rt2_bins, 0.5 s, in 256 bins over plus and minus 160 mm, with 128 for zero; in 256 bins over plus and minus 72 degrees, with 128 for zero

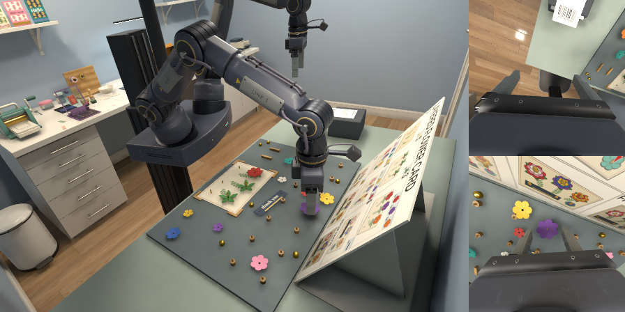R 593 -371 51, 0 0 -100, 17 -99 0, 61. L 469 162 228, 0 0 -100, 0 -100 0, 110. Base. Camera 653 -888 522, -37 76 -53, 92 36 -13

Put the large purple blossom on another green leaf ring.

0 127 128 117 128 128 128 115 128 128 128 128 128 128 0 128 128 128
